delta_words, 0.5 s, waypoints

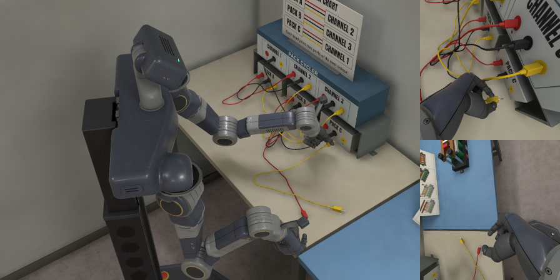R 194 1236 895, 45 43 78, 24 78 -57, 13, tips 15 27 124, 15 67 125, 6 43 74, -10 41 66, -22 39 60. L 363 1335 1364, 72 68 -8, 41 -52 -75, 1, tips 16 -35 124, 19 -59 125, 7 -45 63, -10 -42 56, -22 -41 51. Base. Camera 2266, -4 69 72, 100 6 0

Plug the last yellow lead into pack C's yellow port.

R right 0 open 1t500500500i500500500m500500500r500500500l500500500 L right 24 down 32 away 27 tipnear 1 ccw 3 tipright 1 close 1t501482494i501518493m500500500r500500500l500499500 B500500500
